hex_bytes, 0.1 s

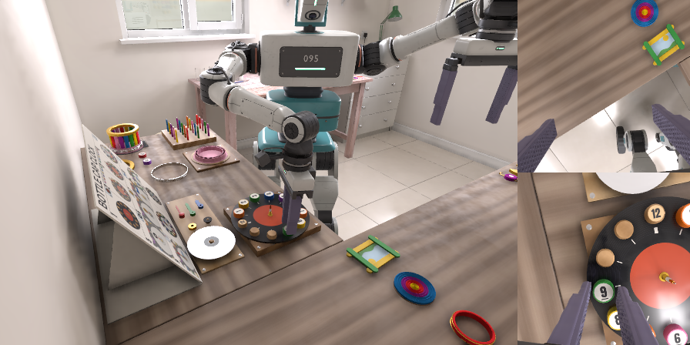R 80 481 592, -4 100 -1, -18 0 98, 34. L 476 221 655, 0 100 0, -100 0 -10, 128. Base. Camera 537, 0 49 87, 100 -1 0

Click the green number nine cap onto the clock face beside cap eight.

800800800800800800DF1800800800800800800000800800800
